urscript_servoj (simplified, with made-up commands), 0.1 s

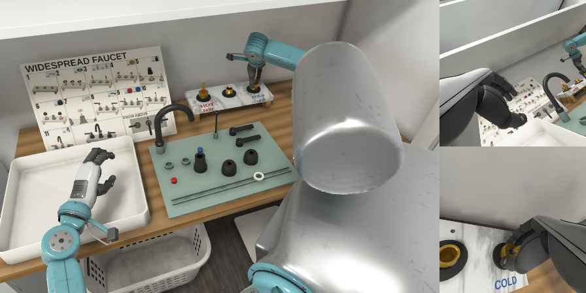R joints 83 66 -62 88 45 -101 86, 544 -537 92, 1 0 -100, 28 -96 0, 27, tips 14 26 124, 22 67 125, 4 69 125. L joints 48 42 -34 98 126 -29 -57, 588 109 148, 36 -78 -52, -37 39 -84, 40, tips 15 -19 124, 21 -75 125, 4 -74 125. Torso joints 231. Base. Camera 81 375 709, 40 -60 -69, -82 -57 2
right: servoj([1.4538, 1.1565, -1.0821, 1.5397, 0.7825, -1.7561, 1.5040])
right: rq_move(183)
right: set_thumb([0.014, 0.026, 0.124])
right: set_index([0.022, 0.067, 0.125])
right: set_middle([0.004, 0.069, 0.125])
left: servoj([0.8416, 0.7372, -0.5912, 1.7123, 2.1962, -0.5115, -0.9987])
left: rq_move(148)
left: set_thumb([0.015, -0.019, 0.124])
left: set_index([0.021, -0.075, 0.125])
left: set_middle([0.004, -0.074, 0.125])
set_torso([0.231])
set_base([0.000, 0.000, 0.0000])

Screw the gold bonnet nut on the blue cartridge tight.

right: servoj([1.4787, 1.0601, -1.0774, 1.4275, 0.7312, -1.9116, 1.6583])
right: rq_move(222)
right: set_thumb([0.017, 0.047, 0.118])
right: set_index([0.021, 0.056, 0.122])
right: set_middle([0.004, 0.061, 0.122])
left: servoj([0.8404, 0.7384, -0.5903, 1.7154, 2.1965, -0.5108, -0.9983])
left: set_thumb([0.014, -0.019, 0.124])
left: set_middle([0.004, -0.075, 0.125])
set_base([0.000, 0.000, -0.0003])
